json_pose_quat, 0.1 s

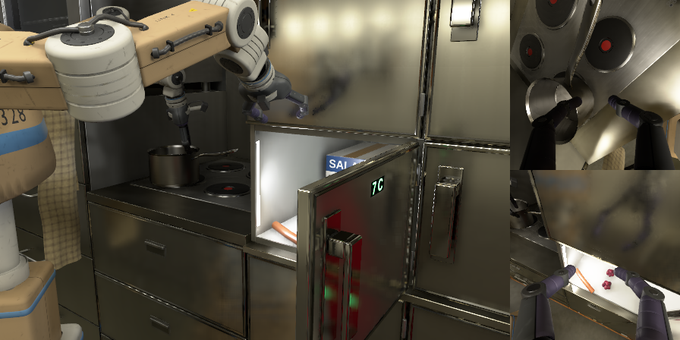R 590 -20 1183, 42 74 -53, 90 -41 15, 58, tips 0 -38 146, 0 37 147. L 400 477 1041, 18 35 -92, 1 -93 -36, 40, tips 0 28 146, 0 -28 147. Camera 409 -876 1275, 14 96 -23, 99 -15 -1
{"right": {"position": [0.590, -0.020, 1.183], "rotation": [0.207, -0.716, -0.500, -0.441], "gripper": 0.058, "thumb": [0.000, -0.038, 0.146], "index": [0.000, 0.037, 0.147]}, "left": {"position": [0.400, 0.477, 1.041], "rotation": [0.180, -0.979, 0.013, -0.089], "gripper": 0.040, "thumb": [0.000, 0.028, 0.146], "index": [0.000, -0.028, 0.147]}}

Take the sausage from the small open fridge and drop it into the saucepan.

{"right": {"position": [0.594, -0.019, 1.180], "rotation": [0.203, -0.721, -0.494, -0.442]}, "left": {"position": [0.368, 0.514, 1.042], "rotation": [0.229, -0.972, 0.012, -0.049]}}
